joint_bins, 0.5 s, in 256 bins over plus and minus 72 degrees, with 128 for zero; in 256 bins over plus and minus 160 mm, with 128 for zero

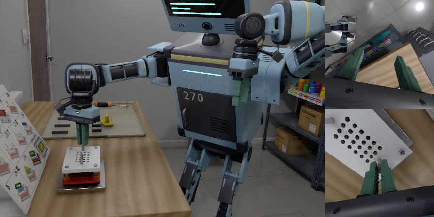R joints 101 33 -73 81 -101 99 34, 575 -210 106, -1 0 -100, 21 -98 -1, 7. L joints -5 133 49 119 -52 82 144, 381 246 295, 1 0 -100, 100 -1 1, 56. Torso joints 443. Base. Camera 1220 533 491, -80 -53 -26, -56 83 5

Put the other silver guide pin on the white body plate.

127 128 127 128 127 127 128 1 128 128 128 128 128 128 128 129 128 128 128 128
